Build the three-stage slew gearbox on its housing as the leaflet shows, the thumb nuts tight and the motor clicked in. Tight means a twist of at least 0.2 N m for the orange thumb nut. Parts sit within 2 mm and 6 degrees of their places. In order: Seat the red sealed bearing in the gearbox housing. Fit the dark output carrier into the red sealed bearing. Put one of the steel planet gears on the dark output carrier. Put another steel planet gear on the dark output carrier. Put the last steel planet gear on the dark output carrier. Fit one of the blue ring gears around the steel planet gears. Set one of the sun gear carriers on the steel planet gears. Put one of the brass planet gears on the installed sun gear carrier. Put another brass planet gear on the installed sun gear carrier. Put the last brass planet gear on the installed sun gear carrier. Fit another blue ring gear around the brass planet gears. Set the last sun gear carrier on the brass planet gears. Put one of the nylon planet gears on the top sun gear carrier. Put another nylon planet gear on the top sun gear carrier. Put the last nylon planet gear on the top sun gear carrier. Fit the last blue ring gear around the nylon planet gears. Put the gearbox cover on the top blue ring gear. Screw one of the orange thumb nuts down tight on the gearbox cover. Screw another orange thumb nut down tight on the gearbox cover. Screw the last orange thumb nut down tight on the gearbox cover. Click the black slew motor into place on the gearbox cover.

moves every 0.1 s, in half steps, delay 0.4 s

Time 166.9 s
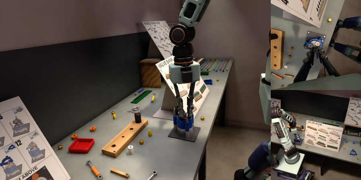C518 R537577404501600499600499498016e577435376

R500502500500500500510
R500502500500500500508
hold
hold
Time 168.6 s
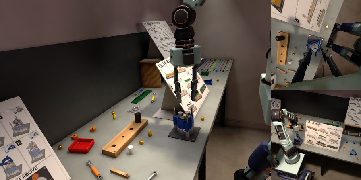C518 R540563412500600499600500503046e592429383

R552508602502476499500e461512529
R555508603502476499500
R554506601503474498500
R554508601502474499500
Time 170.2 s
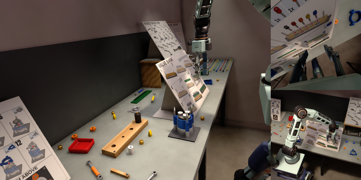C518 R585566498500600498572501570070e580444429

R552508599503478501500
R550514599500478500500
R550522599500480500500
R547540591503482501500
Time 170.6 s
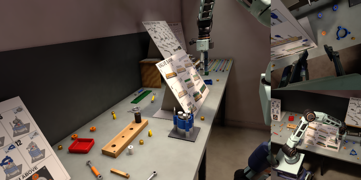C518 R597568520500600499556501583070e585454446

R543556580504484502500
R530570556503486501500
R516574533503490501500
R505560516504494500500
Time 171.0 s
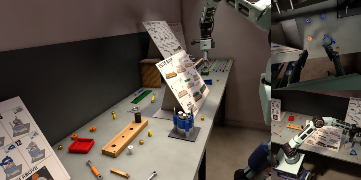C518 R608570541500600498541502591070e594470462

R499536506
R498518501
R500508500
R500504500500500500500
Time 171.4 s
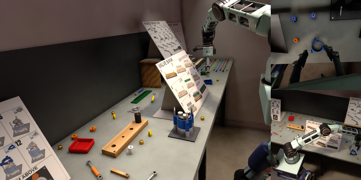C518 R615584554500600498531502595070e603489473

hold
hold
hold
hold
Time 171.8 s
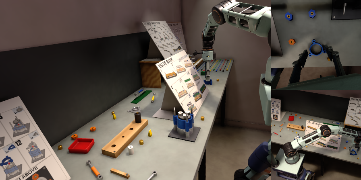C518 R615590555500600500530500595070e603491473

R500512500
R500526500e492516503
R500530500
R498522501
R500512500
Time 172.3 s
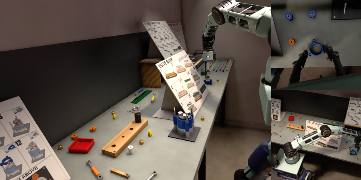C518 R615590555500600499530501595070e603491473

hold
hold
R498498501500500500460
R500498500500502500460
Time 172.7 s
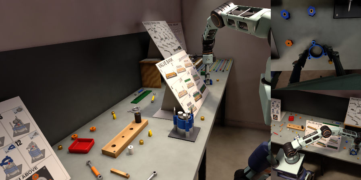C518 R615595555500600499530501595070e602495474

R500500500500500500460
R500500500500500500460
R500500500500500500490
R500500500500500500490
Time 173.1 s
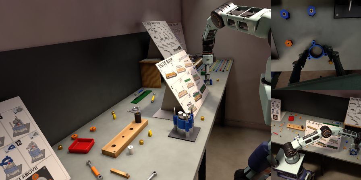C518 R615596555500600499530501595069e602495474

R500500500500500500490
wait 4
R500486500
R500466500
R500438496
R499418487
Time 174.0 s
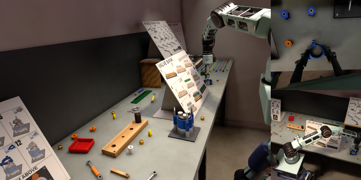C518 R615595555500600499531501595058e602495474

R498416459500502500500
R497430431
R493452410499504498500
R490470398497504499500
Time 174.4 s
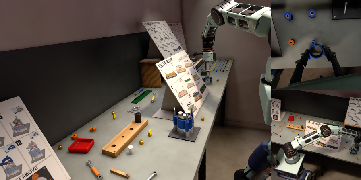C518 R615589554500600500531500595058e602490473

R484484395497504499500e471424435
R477486394497504499500e470432434
R467488394497504499500
R460488398497504499500
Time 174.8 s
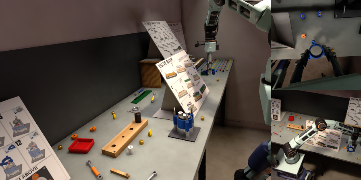C518 R614574541500600501533499595058e597469462

R454488404497504499500
R446488406497506499500
R441488409
R439488413497504499500
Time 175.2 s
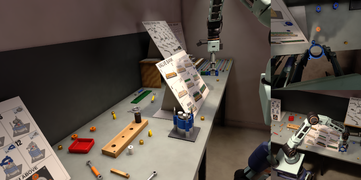C518 R609571518499600501535500594058e592452447

R438488412497506499500
R437488410497506499500
R437488410498504501500e496472429
R437488410498504501500e503476432
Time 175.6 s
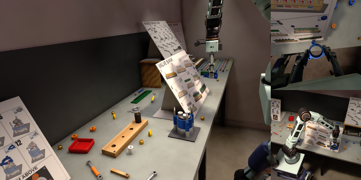C518 R598568498500600500538500592058e589442432

R436488413498506501500
R436488413
R436488413498504501500
R438488412498506501500
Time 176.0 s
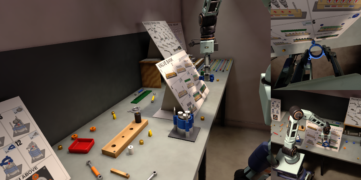C518 R585566478500600500542500591058e588435416

R436488408
R437488410498504501500
R435488411498504501500
R437488410497506499500
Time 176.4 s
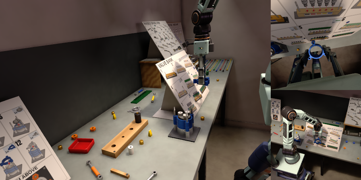C518 R571564459500600500545500589058e592430403

R436488408
R435490411498504501500
R437496410
R442504414497502502500
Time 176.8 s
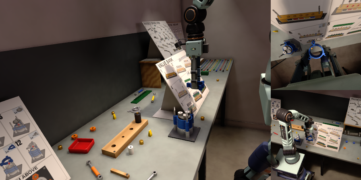C518 R558561440501600500548500588058e597428395

R449520426497502502500
R460532447
R479534473498502501500
R493530493
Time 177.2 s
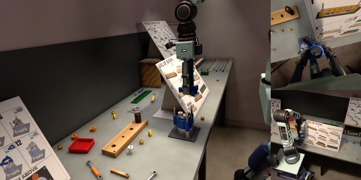C518 R544559421501600500551499586058e597428391

R500518500
R501508502
hold
hold
